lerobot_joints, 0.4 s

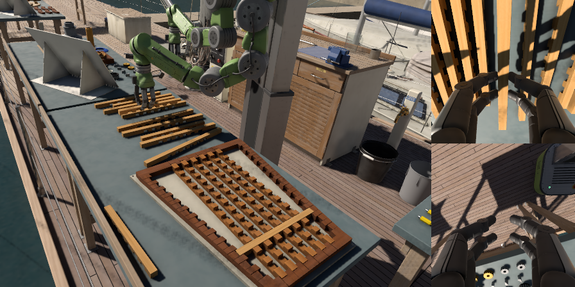R joints 72 -13 77 44 126 139 -36, 215 -608 85, 0 0 -100, 0 100 0, 23, tips 18 -19 146, 18 19 146, -18 19 146, -18 -19 146. L joints -31 -7 51 71 114 154 74, 439 -15 62, 0 0 -100, -32 95 0, 11, tips 19 14 145, 18 -14 146, -18 -13 146, -18 14 146. Torso joints 742. Base. Camera 523 1213 633, -27 -81 -52, -96 28 7
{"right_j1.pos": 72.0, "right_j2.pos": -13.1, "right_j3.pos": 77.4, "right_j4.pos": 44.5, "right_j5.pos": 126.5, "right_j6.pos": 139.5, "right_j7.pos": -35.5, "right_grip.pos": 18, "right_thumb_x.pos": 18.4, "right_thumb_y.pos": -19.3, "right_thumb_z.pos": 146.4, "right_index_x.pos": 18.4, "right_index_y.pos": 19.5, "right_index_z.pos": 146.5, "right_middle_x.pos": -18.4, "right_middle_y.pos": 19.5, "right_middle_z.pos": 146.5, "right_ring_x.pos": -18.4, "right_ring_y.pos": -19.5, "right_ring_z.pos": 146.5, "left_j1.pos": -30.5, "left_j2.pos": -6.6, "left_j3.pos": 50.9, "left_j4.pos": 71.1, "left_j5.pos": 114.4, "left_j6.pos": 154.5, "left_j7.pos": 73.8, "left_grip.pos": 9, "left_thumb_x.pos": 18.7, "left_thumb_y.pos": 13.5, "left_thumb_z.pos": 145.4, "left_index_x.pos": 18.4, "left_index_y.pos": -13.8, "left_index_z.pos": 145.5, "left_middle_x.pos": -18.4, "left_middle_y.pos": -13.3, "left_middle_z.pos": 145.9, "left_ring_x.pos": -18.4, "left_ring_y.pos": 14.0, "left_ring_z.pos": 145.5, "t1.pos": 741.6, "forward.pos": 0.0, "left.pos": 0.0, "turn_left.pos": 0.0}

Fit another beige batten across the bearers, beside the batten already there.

{"right_j1.pos": 71.9, "right_j2.pos": -13.2, "right_j3.pos": 77.5, "right_j4.pos": 44.5, "right_j5.pos": 126.4, "right_j6.pos": 139.5, "right_j7.pos": -35.5, "right_grip.pos": 18, "right_thumb_x.pos": 18.4, "right_thumb_y.pos": -19.5, "right_thumb_z.pos": 147.2, "right_index_x.pos": 18.4, "right_index_y.pos": 19.0, "right_index_z.pos": 146.9, "right_middle_x.pos": -18.4, "right_middle_y.pos": 19.0, "right_middle_z.pos": 146.9, "right_ring_x.pos": -18.4, "right_ring_y.pos": -19.0, "right_ring_z.pos": 146.9, "left_j1.pos": -25.4, "left_j2.pos": -10.3, "left_j3.pos": 54.9, "left_j4.pos": 70.9, "left_j5.pos": 113.2, "left_j6.pos": 155.7, "left_j7.pos": 67.6, "left_grip.pos": 0, "left_thumb_x.pos": 18.6, "left_thumb_y.pos": -10.7, "left_thumb_z.pos": 131.8, "left_index_x.pos": 18.4, "left_index_y.pos": 21.3, "left_index_z.pos": 123.6, "left_middle_x.pos": -18.4, "left_middle_y.pos": 23.2, "left_middle_z.pos": 123.2, "left_ring_x.pos": -18.4, "left_ring_y.pos": -21.7, "left_ring_z.pos": 124.0, "t1.pos": 741.7, "forward.pos": 0.1, "left.pos": 0.1, "turn_left.pos": 0.0}
